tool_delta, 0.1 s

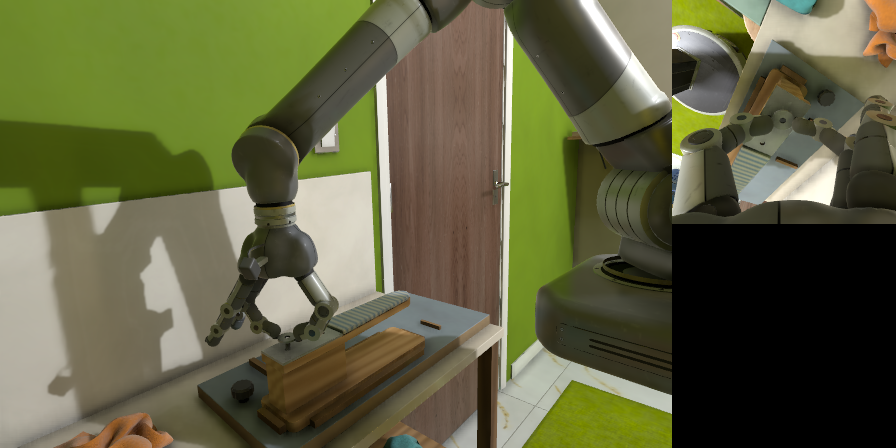R -93 275 559, 0 100 1, -95 0 31, 22, tips 0 -25 158, 30 110 169, 0 20 160, -30 108 170. Camera 426, -1 18 98, 100 6 0

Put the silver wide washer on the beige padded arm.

R500500505500500500485t500503499i500501499m500495498r500500500
